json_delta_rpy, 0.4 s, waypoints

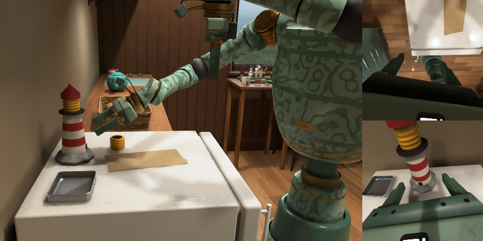R 630 -414 101, 84 -26 -48, -29 -96 2, 96. L 475 -65 312, -1 0 -100, -67 -74 1, 90. Base. Camera 983 482 421, -58 -76 -30, -80 60 4

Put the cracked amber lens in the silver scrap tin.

{"right": {"position": {"x": -104.7, "y": -7.3, "z": -31.6}, "rotation": {"roll": 4.4, "pitch": 15.3, "yaw": -3.5}, "grip": 0.79}, "left": {"position": {"x": 0.1, "y": 0.0, "z": 0.1}}}
